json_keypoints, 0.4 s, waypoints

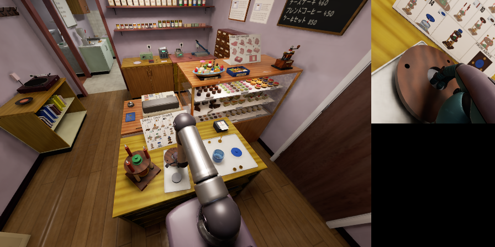R 531 44 39, 4 0 -100, 100 5 4, 73, tips 15 3 124, 23 91 125, 6 91 125, -10 40 67, -21 39 60. Base. Camera 21 129 978, 68 -22 -70, -30 -95 0
{"arm": {"points": [526.1, 44.2, 158.7, 485.1, 41.7, 36.8, 577.6, 46.4, 40.9], "thumb": [15.2, 3.0, 124.4], "index": [23.4, 90.9, 125.3], "middle": [6.0, 90.7, 125.3], "ring": [-9.8, 40.1, 66.6], "little": [-21.5, 39.0, 60.1]}, "base": [0.0, 0.0, 0.000]}

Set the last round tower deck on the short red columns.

{"arm": {"points": [526.1, 44.1, 158.8, 492.9, 42.1, 37.3, 569.7, 45.9, 40.6], "thumb": [15.2, 10.6, 124.4], "index": [23.4, 82.0, 125.3], "middle": [6.0, 81.9, 125.3], "ring": [-9.8, 40.1, 66.7], "little": [-21.1, 39.7, 59.6]}, "base": [0.0, -0.2, 0.000]}
